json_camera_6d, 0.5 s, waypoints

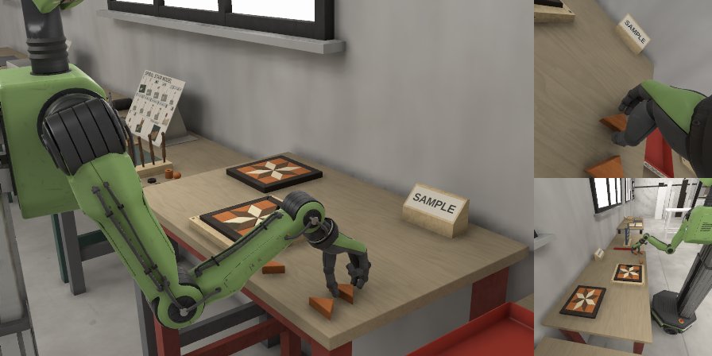R 166 225 1290, 12 96 24, 80 -23 55, 44, tips 15 17 124, 24 76 125, 6 77 126, -10 40 66. Base. Camera 683, -4 -94 -34
{"arm": {"position": [0.166, 0.225, 1.290], "rotation": [-0.589, -0.126, 0.798, 0.799, -0.234, 0.553], "gripper": 0.044, "thumb": [0.015, 0.017, 0.124], "index": [0.024, 0.076, 0.125], "middle": [0.006, 0.077, 0.126], "ring": [-0.010, 0.040, 0.066]}, "base": [0.000, 0.000, 0.000]}

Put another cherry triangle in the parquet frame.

{"arm": {"position": [0.166, 0.227, 1.291], "rotation": [-0.589, -0.125, 0.799, 0.800, -0.235, 0.553], "gripper": 0.020, "thumb": [0.015, 0.029, 0.124], "index": [0.024, 0.064, 0.125], "middle": [0.006, 0.064, 0.125], "ring": [-0.010, 0.040, 0.066]}, "base": [0.000, 0.000, 0.000]}
